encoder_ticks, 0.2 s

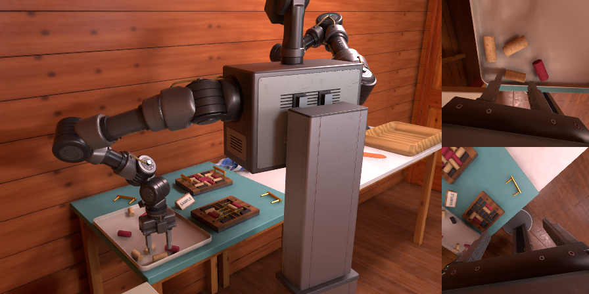R joints 120 26 -113 137 -65 12 -146, 380 -181 352, 0 0 -100, -27 -96 0, 110. L joints 63 63 -122 129 -47 -42 -34, 234 367 52, 0 0 -100, 6 -100 0, 55. Torso joints 915. Base. Camera -851 641 766, 86 -40 -32, -43 -90 -1
3414,2348,766,3607,1313,2186,382,110,2767,2761,658,3510,1517,1573,1660,55,915,0,0,2048

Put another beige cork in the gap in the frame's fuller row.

3414,2347,766,3607,1313,2186,382,110,2742,2754,662,3481,1548,1574,1629,55,915,0,0,2048
